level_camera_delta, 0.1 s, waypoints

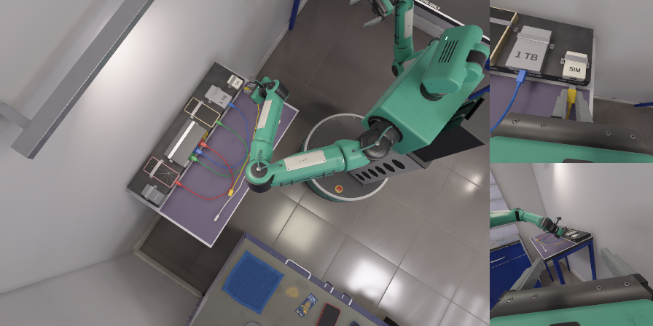R 472 1184 834, -90 7 -43, -43 2 90, 110. L 7 1334 560, -56 75 36, 54 0 84, 16. Base. Camera 2238, -1 99 16, 100 1 0

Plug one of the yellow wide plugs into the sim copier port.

R500500500500500500500 L494500504500500500484 B500500500
